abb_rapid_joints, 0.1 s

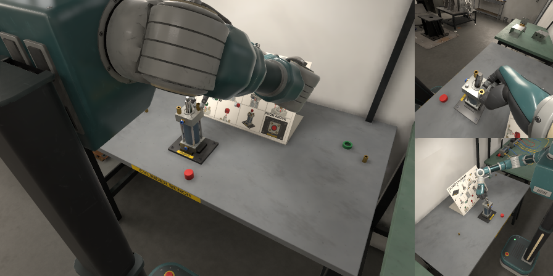R joints 55 15 -74 69 101 -77 -48, 433 89 191, -43 -8 -90, -18 98 0, 1, tips 14 33 124, 16 54 125, 6 44 69, -10 40 60, -21 40 55. Torso joints 900. Base. Camera -219 -387 771, 61 42 -67, 52 -85 -6
MoveAbsJ [54.7,14.7,-74.0,68.9,100.5,-77.1,-48.2], vmax, fine, tool0;
g_MoveTo 0.9;
Set_thumb [14.2,33.3,123.8];
Set_index [16.3,54.4,124.9];
Set_middle [6.1,43.9,68.7];
Set_ring [-9.7,40.2,60.4];
Set_little [-20.9,40.3,54.9];
Set_torso [899.6];
Set_base [0.0,0.0,0.0];

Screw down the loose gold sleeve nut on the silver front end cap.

MoveAbsJ [54.5,15.0,-73.8,69.3,100.4,-76.5,-47.4], vmax, fine, tool0;
g_MoveTo 0.0;
Set_thumb [19.2,65.9,108.2];
Set_index [22.8,24.1,106.5];
Set_middle [6.1,43.9,66.6];
Set_ring [-9.8,40.1,58.3];
Set_little [-20.2,40.8,53.7];
Set_base [-0.1,0.0,0.0];
